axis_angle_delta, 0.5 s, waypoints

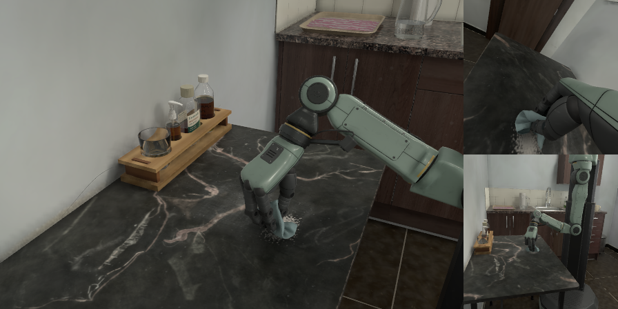R 379 -241 41, 0 1 -100, 99 10 0, 1, tips 20 39 149, 31 58 149, 10 59 151, -13 52 67. Base. Camera 744 317 548, -40 -79 -47, -89 45 0

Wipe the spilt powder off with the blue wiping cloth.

position: -5.7 -0.1 -2.5; rotation: -0.54 -0.84 0.08 0.3; gripper: 0.0; thumb: 0.1 2.3 -0.8; index: -0.3 -0.8 -0.3; middle: -0.3 -1.1 -0.6; ring: 0.0 -0.1 0.0
base: 0.0 0.0 0.0
